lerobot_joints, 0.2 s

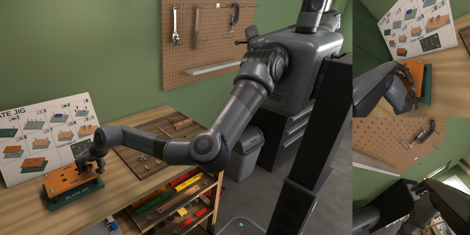R joints 50 105 -62 133 44 -97 105, 474 -469 360, -5 -36 -93, 49 -82 29, 96, tips 17 -13 122, 29 106 123, 6 107 125, -18 107 121. L joints -12 53 4 87 35 -47 33, 460 629 81, 0 -1 -100, -84 -55 1, 11, tips 17 -27 108, 26 -66 109, 6 -44 75, -13 -41 66. Torso joints 844. Base. Camera -226 828 687, 64 -59 -49, -67 -74 1
{"right_j1.pos": 49.7, "right_j2.pos": 104.8, "right_j3.pos": -62.3, "right_j4.pos": 133.4, "right_j5.pos": 44.0, "right_j6.pos": -97.4, "right_j7.pos": 105.3, "right_grip.pos": 100, "right_thumb_x.pos": 16.9, "right_thumb_y.pos": -12.8, "right_thumb_z.pos": 121.9, "right_index_x.pos": 29.1, "right_index_y.pos": 106.0, "right_index_z.pos": 123.5, "right_middle_x.pos": 5.6, "right_middle_y.pos": 107.0, "right_middle_z.pos": 124.6, "right_ring_x.pos": -18.0, "right_ring_y.pos": 106.8, "right_ring_z.pos": 121.1, "left_j1.pos": -12.3, "left_j2.pos": 52.8, "left_j3.pos": 4.3, "left_j4.pos": 87.0, "left_j5.pos": 35.0, "left_j6.pos": -47.4, "left_j7.pos": 33.3, "left_grip.pos": 12, "left_thumb_x.pos": 17.5, "left_thumb_y.pos": -27.2, "left_thumb_z.pos": 107.6, "left_index_x.pos": 25.7, "left_index_y.pos": -65.7, "left_index_z.pos": 108.6, "left_middle_x.pos": 5.6, "left_middle_y.pos": -44.1, "left_middle_z.pos": 75.0, "left_ring_x.pos": -13.2, "left_ring_y.pos": -40.6, "left_ring_z.pos": 66.2, "t1.pos": 844.3, "forward.pos": 0.0, "left.pos": 0.0, "turn_left.pos": 0.0}

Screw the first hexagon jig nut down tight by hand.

{"right_j1.pos": 49.8, "right_j2.pos": 104.8, "right_j3.pos": -62.3, "right_j4.pos": 133.4, "right_j5.pos": 44.0, "right_j6.pos": -97.5, "right_j7.pos": 105.3, "right_grip.pos": 100, "right_thumb_x.pos": 16.8, "right_thumb_y.pos": -12.7, "right_thumb_z.pos": 121.9, "right_index_x.pos": 29.1, "right_index_y.pos": 105.9, "right_index_z.pos": 123.5, "right_middle_x.pos": 5.6, "right_middle_y.pos": 107.0, "right_middle_z.pos": 124.6, "right_ring_x.pos": -18.0, "right_ring_y.pos": 106.8, "right_ring_z.pos": 121.1, "left_j1.pos": -11.2, "left_j2.pos": 49.6, "left_j3.pos": 5.0, "left_j4.pos": 87.2, "left_j5.pos": 26.9, "left_j6.pos": -51.9, "left_j7.pos": 42.9, "left_grip.pos": 12, "left_thumb_x.pos": 17.7, "left_thumb_y.pos": -26.6, "left_thumb_z.pos": 107.6, "left_index_x.pos": 26.2, "left_index_y.pos": -66.0, "left_index_z.pos": 108.6, "left_middle_x.pos": 5.6, "left_middle_y.pos": -44.1, "left_middle_z.pos": 75.1, "left_ring_x.pos": -13.4, "left_ring_y.pos": -40.6, "left_ring_z.pos": 65.5, "t1.pos": 844.3, "forward.pos": 0.0, "left.pos": 0.0, "turn_left.pos": 0.0}
